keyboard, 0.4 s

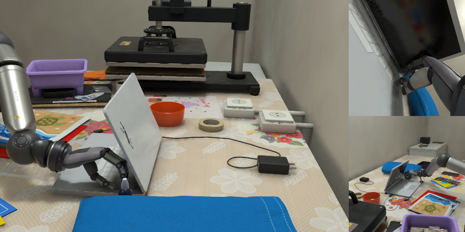R -111 401 665, 64 74 -21, 77 -63 13, 13, tips 11 30 103, 18 55 105, 4 55 105, -10 56 102. Camera 430, 1 35 94, 100 -2 0

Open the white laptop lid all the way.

> d7 w1 z55 thumb 3 -33 -3 index 0 20 -1 middle 0 20 0 ring 0 19 0
